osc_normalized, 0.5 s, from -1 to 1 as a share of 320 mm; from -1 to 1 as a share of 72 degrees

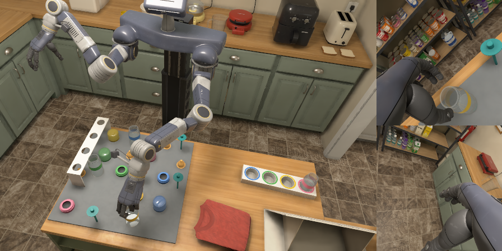R 400 -414 405, 0 0 -100, 91 -42 0, 96, tips 15 -12 123, 21 106 124, 4 106 125, -13 107 122, -28 104 102. L 759 149 155, 0 0 -100, -100 1 0, 56, tips 15 -11 124, 24 -82 125, 6 -82 125, -10 -40 66, -21 -40 59. Base. Camera 1143 461 1113, -66 -19 -73, -34 94 7

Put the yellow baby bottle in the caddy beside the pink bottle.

[0.000, 0.000, 0.000, 0.000, 0.000, 0.000, -1.00, 0.000, 0.000, 0.000, 0.000, 0.000, 0.000, 0.000, 0.000, 0.000, 0.000, 0.000, 0.000, 0.000, 0.000, 0.000, -0.003, 0.002, -0.003, 0.000, 0.000, 0.000, -0.17, 0.000, 0.000, 0.000, 0.000, 0.000, 0.000, 0.000, 0.000, 0.000, 0.000, 0.000, 0.000, 0.000, 0.000, 0.000, 0.000, 0.000, 0.000]
